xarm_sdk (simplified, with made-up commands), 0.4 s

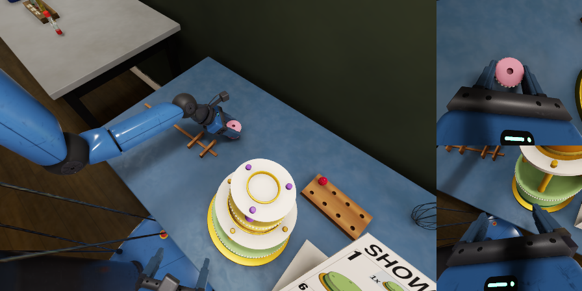R 227 -90 154, 42 57 -71, 81 -59 0, 94. L 533 251 41, 69 -17 -70, -24 -97 0, 53. Base. Camera 302 -142 669, 20 47 -86, 91 -42 -2
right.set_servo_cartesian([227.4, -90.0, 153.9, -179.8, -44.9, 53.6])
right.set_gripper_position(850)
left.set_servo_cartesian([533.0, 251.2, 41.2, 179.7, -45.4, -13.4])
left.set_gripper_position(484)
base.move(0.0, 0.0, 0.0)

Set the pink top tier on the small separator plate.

right.set_servo_cartesian([227.4, -90.1, 153.9, -179.9, -44.9, 53.6])
left.set_servo_cartesian([522.2, 217.2, 111.6, 179.7, -45.4, -18.9])
left.set_gripper_position(395)
